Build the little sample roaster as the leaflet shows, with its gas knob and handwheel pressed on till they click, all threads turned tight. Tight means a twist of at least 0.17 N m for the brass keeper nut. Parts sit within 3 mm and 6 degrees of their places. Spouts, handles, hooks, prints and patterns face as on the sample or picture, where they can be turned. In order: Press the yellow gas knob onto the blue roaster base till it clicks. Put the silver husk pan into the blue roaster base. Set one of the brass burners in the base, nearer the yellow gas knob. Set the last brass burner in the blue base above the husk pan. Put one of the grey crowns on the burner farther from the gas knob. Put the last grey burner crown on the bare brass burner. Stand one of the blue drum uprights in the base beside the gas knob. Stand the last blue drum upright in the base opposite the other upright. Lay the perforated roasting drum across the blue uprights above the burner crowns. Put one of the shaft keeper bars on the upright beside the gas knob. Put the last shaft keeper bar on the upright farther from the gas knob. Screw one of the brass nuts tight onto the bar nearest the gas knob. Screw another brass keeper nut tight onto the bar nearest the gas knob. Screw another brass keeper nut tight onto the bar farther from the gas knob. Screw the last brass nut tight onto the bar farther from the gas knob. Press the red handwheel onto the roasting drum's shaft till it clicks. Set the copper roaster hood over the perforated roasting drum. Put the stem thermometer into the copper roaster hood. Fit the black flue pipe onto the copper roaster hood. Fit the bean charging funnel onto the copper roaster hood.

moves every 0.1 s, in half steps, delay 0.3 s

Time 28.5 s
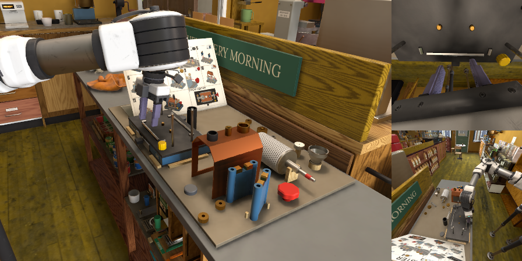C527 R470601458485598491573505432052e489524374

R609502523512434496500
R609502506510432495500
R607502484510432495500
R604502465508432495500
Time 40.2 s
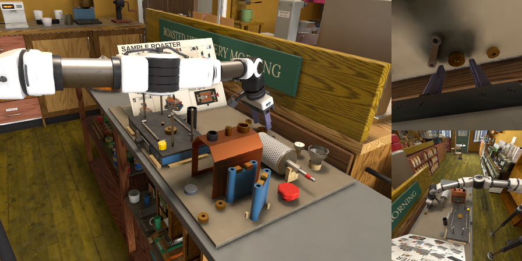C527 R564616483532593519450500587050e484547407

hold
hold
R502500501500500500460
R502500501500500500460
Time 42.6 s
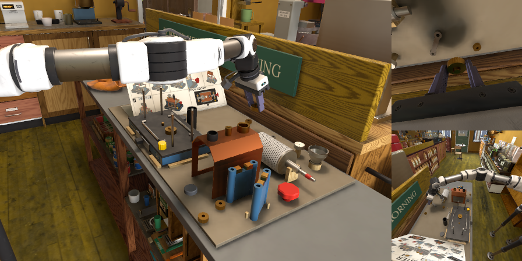C527 R557598482531592522443500582037e488536394

R388502489499484502500
R388502489499484502500e499492452
R388502489500484500500
R388500489500482500500
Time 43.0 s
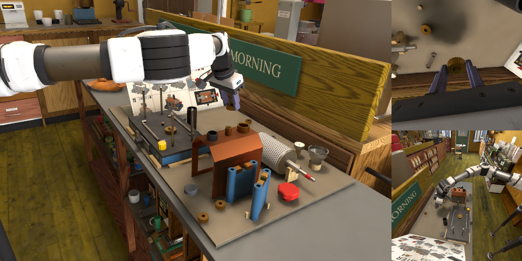C527 R535596479528593525434500575037e490531379

R388502489500482500500
R388502489501484503500
R388502489501484503500
R388502489500484500500
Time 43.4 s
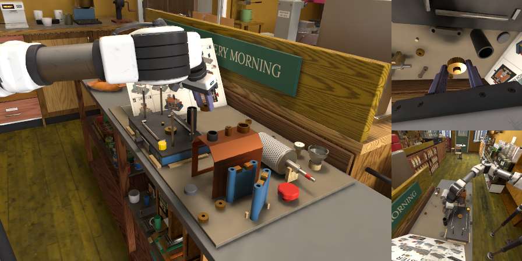C527 R513596477526592528426500567037e489529370

R393506488500484500500
R411522491500484500500
R438538493500488500500
R467544498500492500500
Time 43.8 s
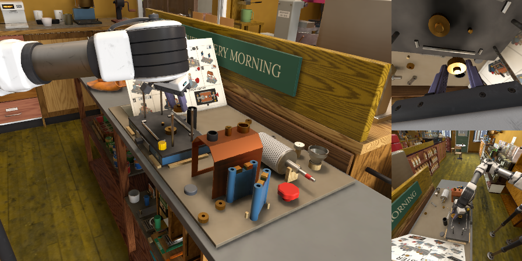C527 R488597474522592532418500557037e489526367

R487536499e504528501
R497520501
hold
hold
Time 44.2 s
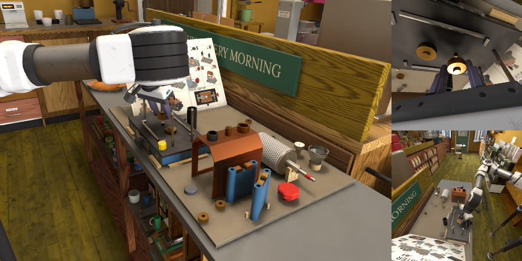C527 R477604472519592533414500551037e489528367

hold
R503500499
R503504499
R503508499
R500510500
R500510500
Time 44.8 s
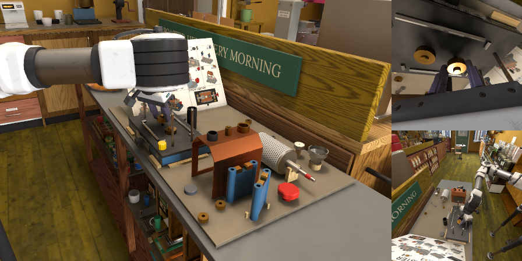C527 R477605473519592533414500551037e489531367

R500510500
R500512500
R500512500
R501514498
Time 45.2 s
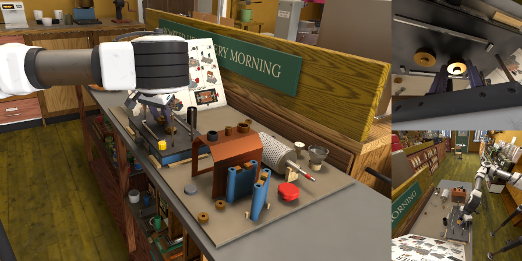C527 R477607472519592533414500551037e489532367

hold
hold
hold
R501502498498500499514
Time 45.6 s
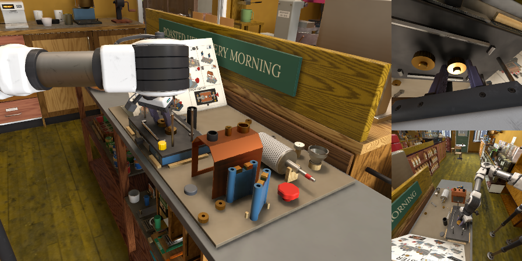C527 R477610473519592534414499551037e489533368

hold
hold
hold
hold
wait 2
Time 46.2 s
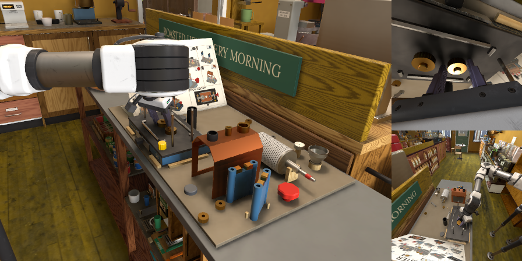C527 R477610472519592533414500551050e489533368

hold
R499484497
R498464495499500502497
R502438494499506504500
R513428499497512507500
R548442508496520511500
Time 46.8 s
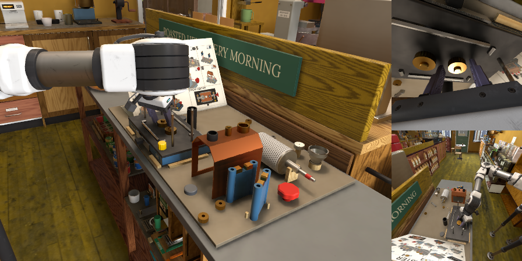C527 R477609472519592533414500551051e489533368

R584468522492528516500
R604490532490534520500
R599498543490538520500
R572502562488542519500
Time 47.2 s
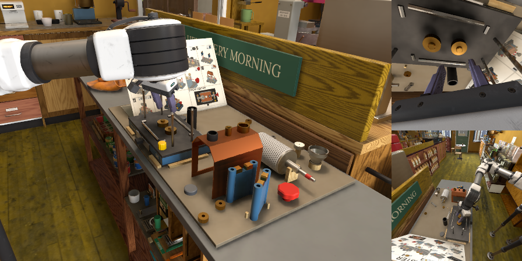C527 R483596473517594529419496559048e489526367

R538502585485544518500
R495502601485542516500
R466506603486538514500
R453524593487536512500
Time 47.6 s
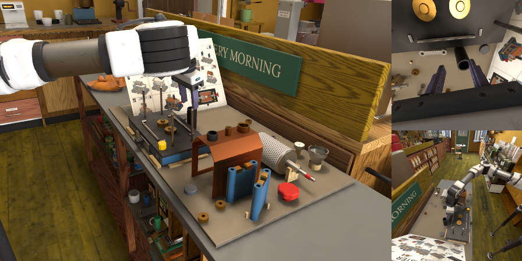C527 R500596483510598517439492579048e489528379

R455546581487534510500
R472570551491528507500
R488580521493520506500
R499570502497510503500
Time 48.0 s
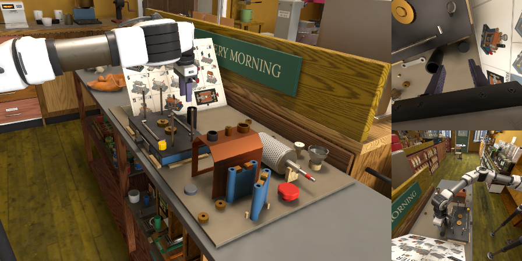C527 R494599502503600505463496593048e484530406

R501548498
R500524500
R500508500500500500500
hold
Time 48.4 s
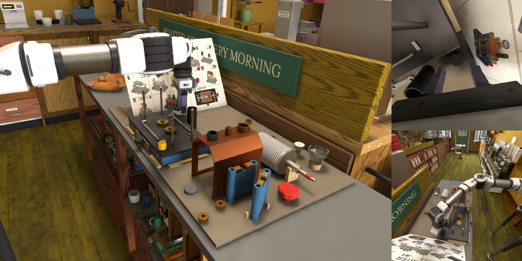C527 R492613507499600500475500597048e480538417

hold
R500514500
R498526499501502498500
R499534497
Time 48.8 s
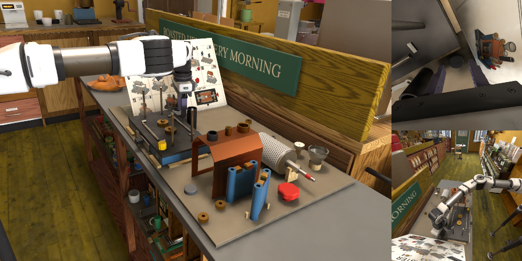C527 R492615507499600500474500597048e479540418

R501528498
R500516500
R500506500
hold
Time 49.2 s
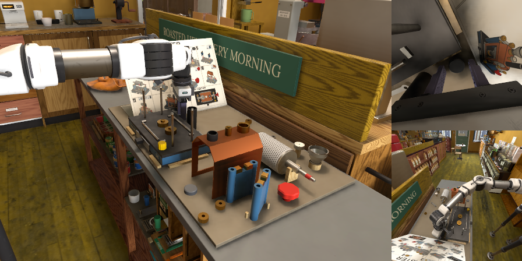C527 R492620506500600500475500597048e479542418

R500500500498500499460
R500500500500500500460
R500500500500500500460
hold
R500500500500500500463
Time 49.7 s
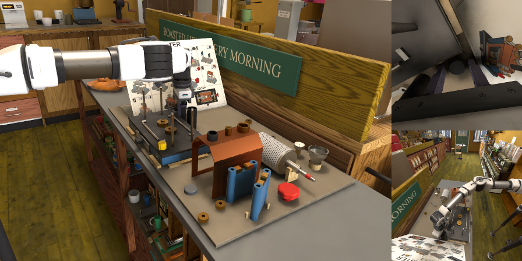C527 R492621506500600500475500597048e479543418

hold
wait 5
R500486500
R500466500
R500438500
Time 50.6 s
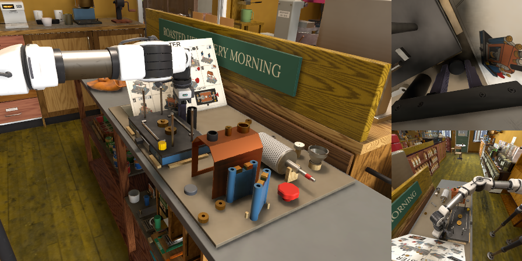C527 R492621506500600500475500597033e479543418

R497420497
R490412481
R483418461
R472444433
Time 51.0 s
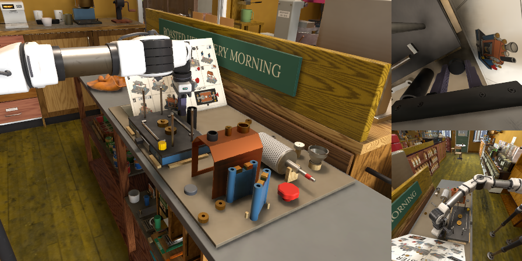C527 R492613506500600501475500597033e480540417

R461476412
R456496399
R456500399
R459504407
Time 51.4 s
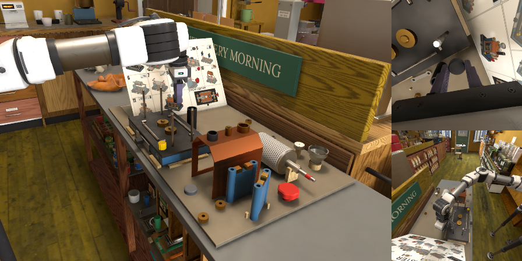C527 R489599499501600501475499597033e483530408

R465510420
R478518446
R489524472
R495518492
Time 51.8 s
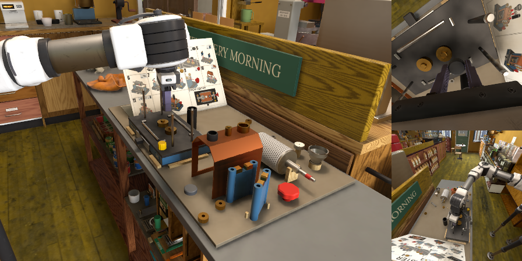C527 R480599480501600501475499597033e488527389

hold
R500500500500502500500
hold
hold
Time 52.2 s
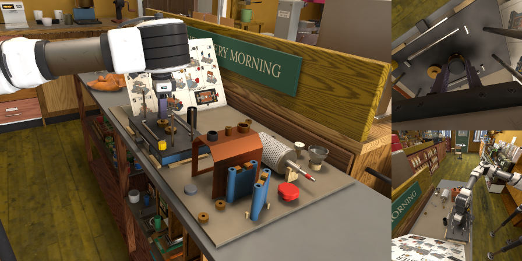C527 R477603472500600501475499597033e489527383

R500502500
R502506501
R502510501
R502512501
R500512500
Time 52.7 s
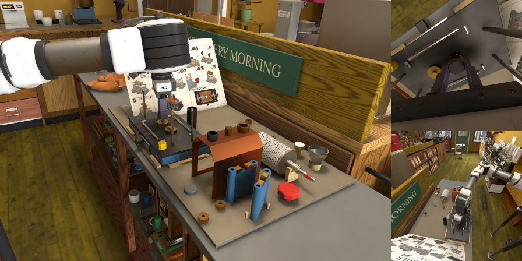C527 R477603472500600501476499597033e489527383

R500512500
R499512502
R499512502
hold
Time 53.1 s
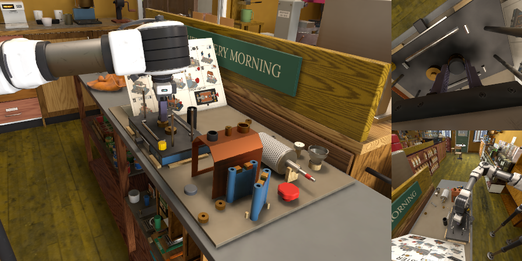C527 R477605472500600500476500597033e489529383

hold
R501504498500498500514
hold
hold
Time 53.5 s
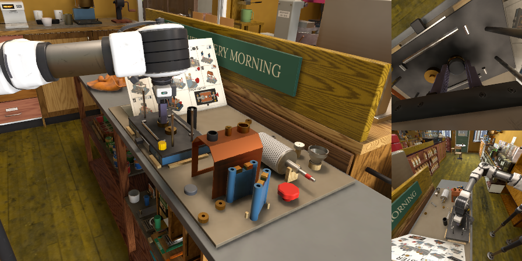C527 R477607472500600501476499597033e489530384

hold
hold
hold
R500498500
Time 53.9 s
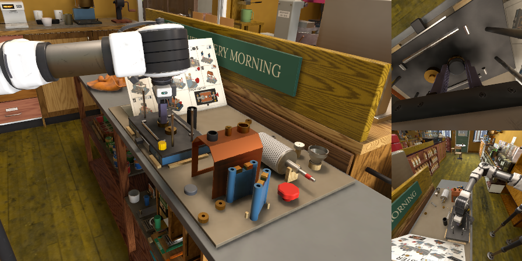C527 R477607472500600501475499597035e489530384

hold
hold
hold
R500486500
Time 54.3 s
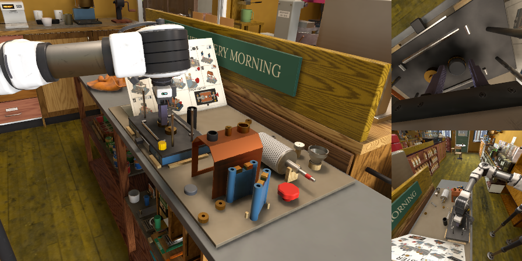C527 R477607472500600501475499597047e489530384

R498472493
R490470466501498498500e500486466
R480482434501496496500
R475492411502492494500
R473496399502492494500
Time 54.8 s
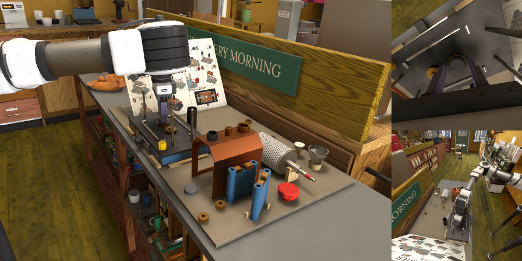C527 R477605472500600501475499597047e489528383

R474498396502492494500
R479500395500492494500
R490500393500490494500
R501500393502490494500
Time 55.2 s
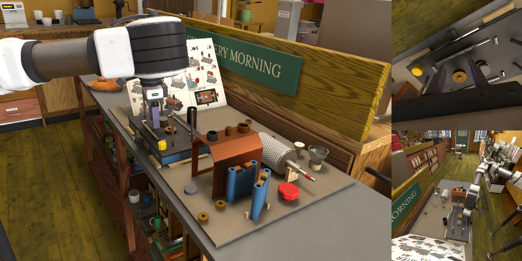C527 R472602453504600503471499596047e489525367

R520500394502490494500
R537500399503490493500
R554500405501490492500
R566498414500490494500
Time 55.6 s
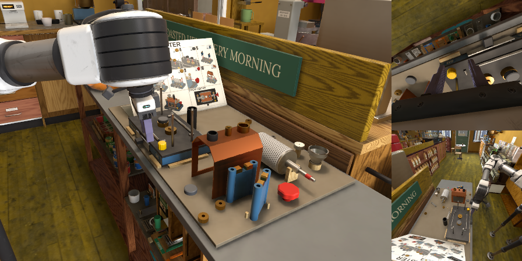C527 R471602432508600505464498593047e483521346

R576498420500492494500
R583500425500492494500
R586506428501492492500
R580514432502490494500
